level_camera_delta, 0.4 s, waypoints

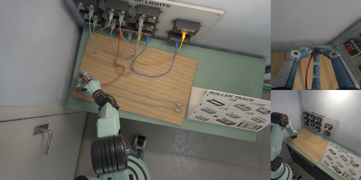R -255 1027 157, -61 42 67, 73 -4 69, 9, tips 0 -13 148, 8 4 146, -12 10 148. Base. Camera 2015, 2 100 8, 100 -2 0

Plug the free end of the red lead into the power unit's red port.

R484499534495548519491t500503499i500500499m503496498 B500500500
